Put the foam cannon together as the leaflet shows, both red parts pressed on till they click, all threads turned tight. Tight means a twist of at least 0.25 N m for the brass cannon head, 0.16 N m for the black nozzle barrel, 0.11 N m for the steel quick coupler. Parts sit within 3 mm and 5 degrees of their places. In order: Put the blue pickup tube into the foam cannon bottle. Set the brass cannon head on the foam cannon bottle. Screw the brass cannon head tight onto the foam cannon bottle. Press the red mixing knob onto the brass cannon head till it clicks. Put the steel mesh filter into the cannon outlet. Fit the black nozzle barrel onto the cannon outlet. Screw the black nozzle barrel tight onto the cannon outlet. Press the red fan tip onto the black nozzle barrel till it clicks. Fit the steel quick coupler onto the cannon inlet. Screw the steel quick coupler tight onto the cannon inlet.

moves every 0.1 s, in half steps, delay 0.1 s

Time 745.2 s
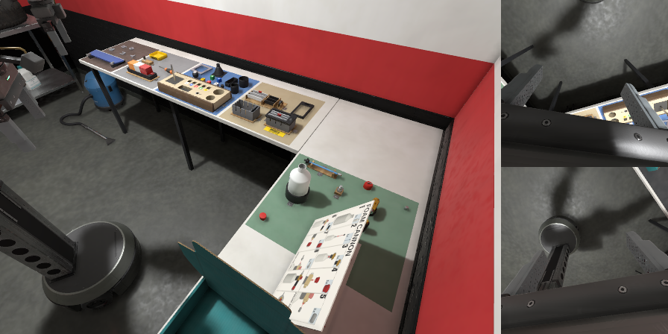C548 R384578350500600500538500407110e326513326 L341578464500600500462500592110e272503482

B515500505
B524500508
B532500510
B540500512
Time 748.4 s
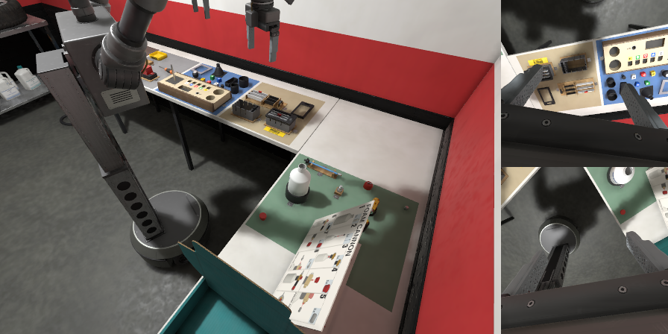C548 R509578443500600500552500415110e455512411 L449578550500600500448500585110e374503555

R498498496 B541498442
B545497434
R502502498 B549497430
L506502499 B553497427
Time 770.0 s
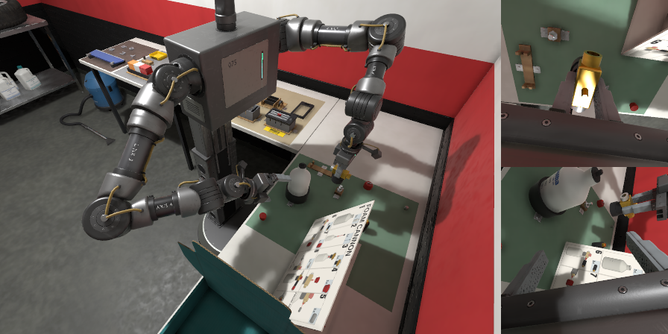C548 R524670382577551539548414519110e414630328 L579671403498600501427499431026e602563448

R514544543449476458500 L436450523500570500500
R514542543447476458500 L434450523498570500500
R515542541445478459500e498558548 L436454525498570500500
R514544543443480459500e500558550 L436454525498572500500
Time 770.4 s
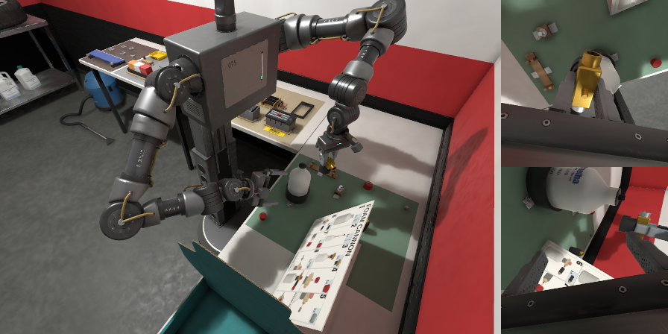C548 R527678390583542537520416551110e413640336 L568662407499600501405499468026e598555447

R514544543443482459500 L440456523498570500500
R514542543443484461500 L442462521500566500500
R514542543443486463500 L448472520500560498500e467466485
R514542543441488463500 L461494515500546500500e475484484
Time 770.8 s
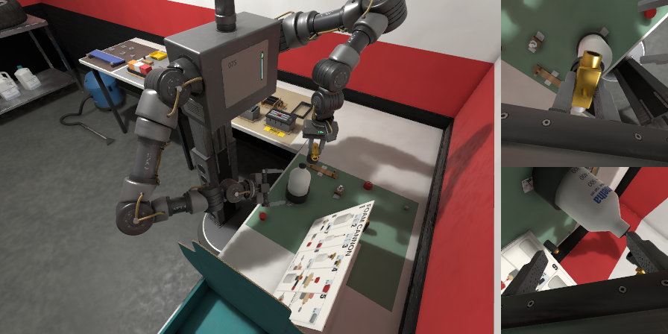C548 R530688399589531533489446583110e414654349 L554653413500600500402500522026e591545444

R515542541441490463500 L475514510498530500500
R521540542446492467500 L489524507500514500500
R531538539452494472500 L498522504
R545530534465496481500 L500512500
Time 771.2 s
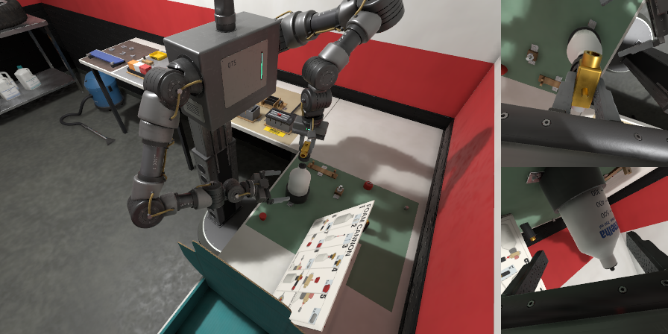C548 R534696408594521529474485595110e417663360 L550655415500600500408500540026e589547441

R550522528481498488500 L500504500
R545512520492498495500
R531506511
R518502503
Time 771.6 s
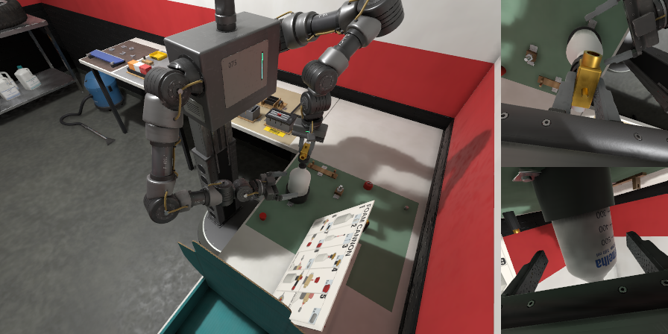C548 R542700413595517528472500596110e424668365 L550657415500600500408500540026e589548441

hold
hold
hold
hold
R504500502500500500497 L500502500
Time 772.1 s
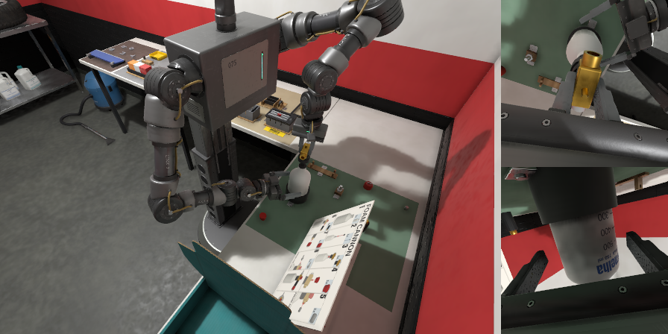C548 R545700413594518528472500596110e426668365 L550657415500600500408500540026e589548441

R510502505 L500508500
R521502508 L500520502498500500500
R529504510498502500497 L500528504
R535502513 L500532504
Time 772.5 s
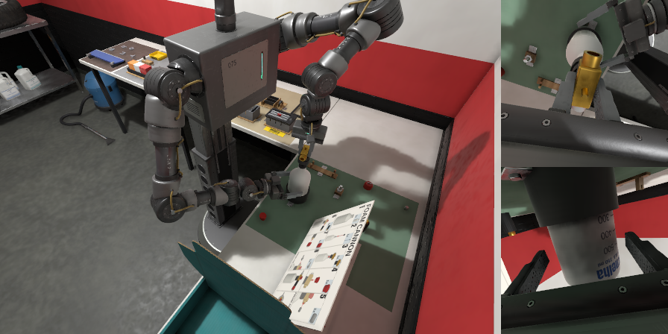C548 R547701414594518528472500596104e428669366 L550660415500600499408501540026e589549440

R533504513 L500532502
R527502510 L500528502
R516502505 L500522500
R506500502 L500514500
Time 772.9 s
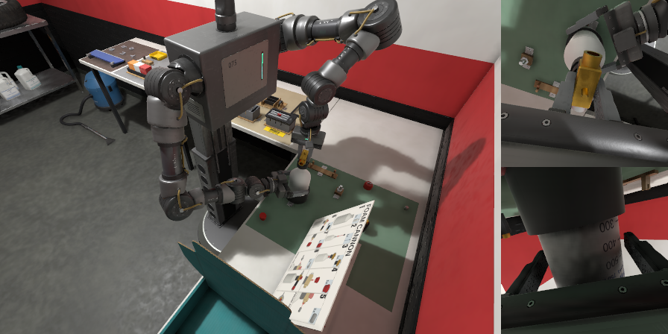C548 R554702416595518527472500596104e434671369 L550666415500600499408501540026e590556438

R500500502500500500497 L498510500
R500500500500500500497
L500500500
R500500500500500500497
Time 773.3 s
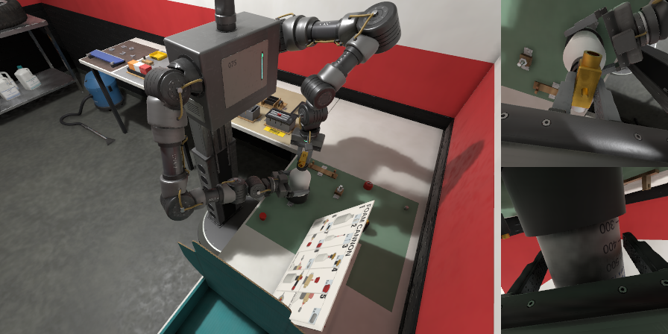C548 R554702416595518527472500596101e435671369 L550668415500600499408501540026e590558437

hold
R500500502500500500497
hold
R500500500500500500497
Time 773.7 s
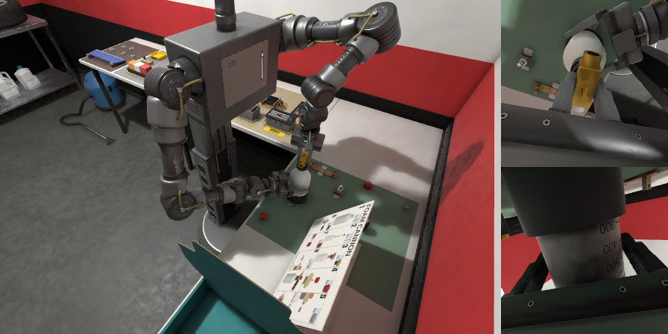C548 R554702416595518527472500596095e435671369 L550668415500600499408501540026e590558437

hold
R498500500500500500497
hold
R500498500500500500497
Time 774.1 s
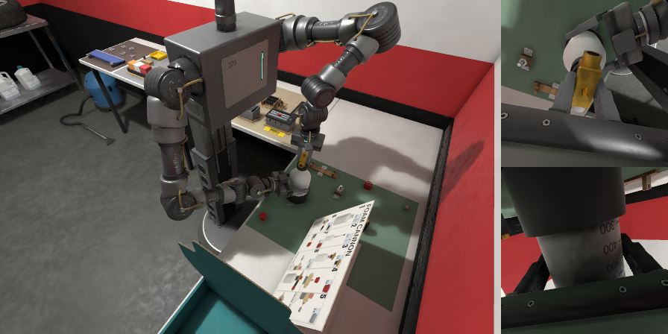C548 R554702416595518527472500596089e435671369 L550668415500600499408501540026e590558437

R500498500
R500498500500500498497
hold
R500500502500500500497
